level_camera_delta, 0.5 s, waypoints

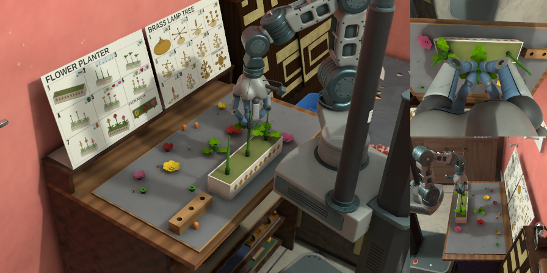R 144 883 1375, 0 100 0, -98 0 -19, 13, tips 0 -16 157, 16 0 157, 0 16 157, -17 0 157. Camera 1089, 0 57 82, 100 -1 0

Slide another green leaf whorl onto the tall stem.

R500555500500500500487t500505498i493501497m499492496r507501497
